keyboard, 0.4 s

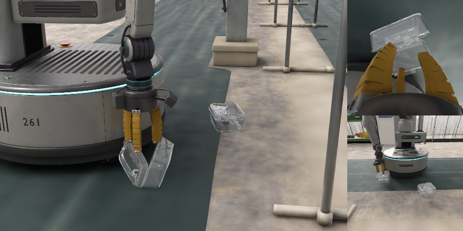R -86 476 1131, 0 100 0, -15 0 -99, 58. Camera 575, 0 34 94, 100 1 0

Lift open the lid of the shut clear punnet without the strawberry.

> d9 f1 s8 z21
